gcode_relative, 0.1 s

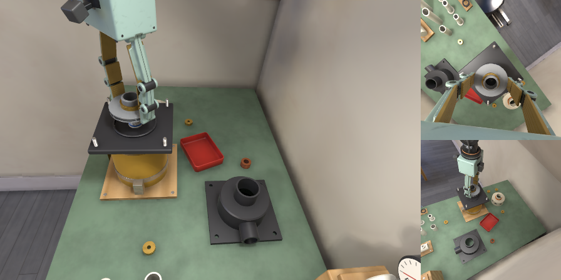R 705 -481 251, 0 0 -100, 73 68 0, 97. Camera 250 -584 581, 70 -14 -70, -10 -99 9

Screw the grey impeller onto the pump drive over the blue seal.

G91 G1 X0.9 Y-0.4 Z-5.7 A0.0 B0.0 C0.0 S87.2
